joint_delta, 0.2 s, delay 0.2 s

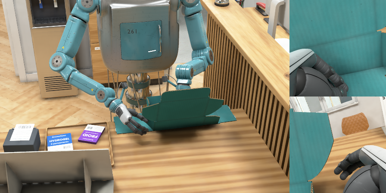R joints 34 32 -56 88 13 -16 99, 547 -56 854, 20 84 -50, 98 -21 3, 58, tips 14 11 124, 21 84 125, 4 84 125. L joints 21 14 -32 102 12 -73 62, 483 76 816, -4 -45 -89, -95 -26 18, 0, tips 14 -45 123, 21 -50 125, 4 -44 120. Torso joints 329. Base. Camera 2038 -296 1913, -84 14 -52, 17 99 -1

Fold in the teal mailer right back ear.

R568488409478564532480496t501504500i500497500m500499500 L492498496486495512502500t504474486i498520490m500503500 B500500500
